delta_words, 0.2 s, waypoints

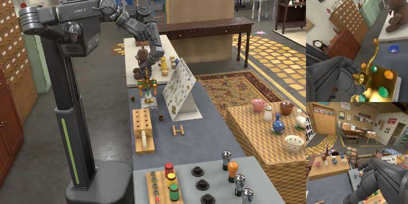R -56 338 1223, 28 87 39, 81 0 -58, 53, tips 12 -5 104, 12 84 105, 5 37 62, -8 34 55, -18 33 50. L -93 740 1806, 0 100 0, 90 0 -43, 32, tips 12 -17 104, 20 -62 105, 6 -62 105, -8 -34 55, -18 -33 50. Base. Camera 961, -3 46 89, 100 7 0

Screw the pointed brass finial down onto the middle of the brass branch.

R away 1 open 1t500500500i499499500m500500499l500500499 L down 2 away 1 ccw 9 open 1t500500500i500499500m500499500r500500500l500500500 B500500500
